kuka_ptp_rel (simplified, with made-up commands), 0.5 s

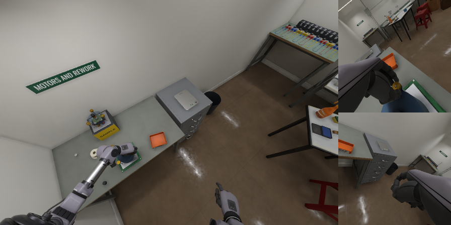R joints -44 -8 134 -1 -53 -7, 231 -250 246, 0 0 -100, 100 0 0, 0, tips 32 78 94, 26 110 121, 5 41 64, -11 37 59, -27 36 54. L joints -20 25 95 56 -51 -58, 307 337 104, -1 0 -100, -70 71 1, 17, tips 14 -31 124, 22 -63 125, 5 -62 125, -12 -41 58, -27 -38 54. Torso joints 702. Base. Camera 223 21 1019, 47 16 -87, 31 -95 0

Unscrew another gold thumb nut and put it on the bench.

R: PTP_REL {A1 0.05, A2 -0.20, A3 -0.03, A4 -0.01, A5 -0.01, A6 -0.17}
L: PTP_REL {A1 -4.39, A2 -15.95, A3 -0.91, A4 -57.80, A5 14.08, A6 72.53}
L: GRIP(1.8)
L: SET_little({little_x -0.2, little_y -0.8, little_z -1.7})
